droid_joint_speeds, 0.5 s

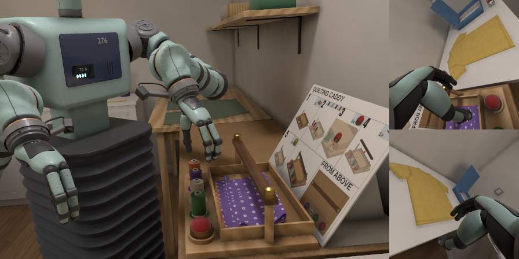R joints 2 22 9 140 42 -109 56, 400 -335 195, 25 -7 -97, 93 -26 26, 45, tips 13 10 105, 18 68 105, 3 68 105. L joints 61 15 -53 102 64 -114 96, 459 -66 202, 1 0 -100, -95 30 -1, 55, tips 13 -5 104, 18 -73 106, 3 -73 105. Torso joints 310. Base. Camera 793 -541 424, -56 78 -29, 82 57 -7

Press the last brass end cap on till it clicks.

[0.00, 0.00, 0.00, 0.00, 0.00, 0.00, 0.00, 0.44, 0.000, 0.000, 0.000, 0.000, 0.000, 0.000, 0.000, 0.000, 0.000, -0.01, 0.00, 0.00, 0.02, 0.01, -0.03, 0.03, 0.31, 0.000, 0.000, 0.000, 0.000, 0.000, 0.000, 0.000, 0.000, 0.000, 0.000, 0.000, 0.000, 0.000]
